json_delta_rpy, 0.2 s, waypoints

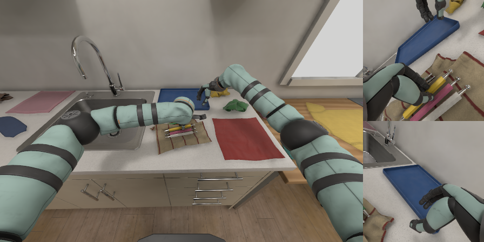R 682 -102 1012, -12 31 -94, 94 34 0, 36, tips 12 15 104, 18 63 106, 3 64 105. L 572 -5 939, 2 -8 -100, -97 -24 0, 7, tips 12 -27 105, 16 -47 106, 4 -47 106. Base. Head 0 35. Camera 156 -1 1362, 73 0 -68, 0 -100 0

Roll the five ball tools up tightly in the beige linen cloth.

{"right": {"position": {"x": 0.0, "y": 0.1, "z": 0.0}, "grip": 0.45, "thumb": {"thumb_x": 0.1, "thumb_y": -0.3, "thumb_z": 0.0}, "index": {"index_x": 0.0, "index_y": 0.1, "index_z": 0.0}, "middle": {"middle_x": 0.0, "middle_y": 0.4, "middle_z": 0.0}}, "left": {"position": {"x": 0.3, "y": -0.5, "z": -2.7}, "grip": 0.00, "thumb": {"thumb_x": 2.5, "thumb_y": -22.2, "thumb_z": -8.1}, "index": {"index_x": 0.3, "index_y": 12.8, "index_z": -5.2}, "middle": {"middle_x": 0.0, "middle_y": 7.3, "middle_z": -3.7}}, "base": {"forward": 0.1, "left": -0.1, "turn_left": 0.0}}
